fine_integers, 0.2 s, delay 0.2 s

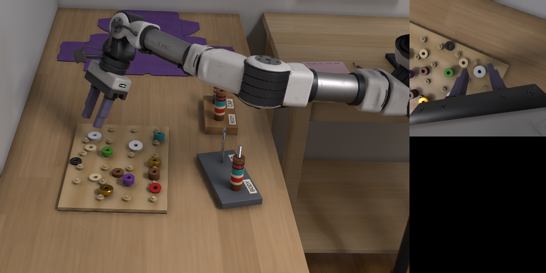R 945 23 65, 30 29 -91, 70 -71 0, 41. Base. Camera 570 1344 866, 7 -85 -52, -99 -12 6
94470,2312,6509,-27002,-11132,-5941,4122,0,0,0

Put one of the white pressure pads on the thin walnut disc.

94340,2283,3989,-27005,-11133,-5949,4122,4,2,0
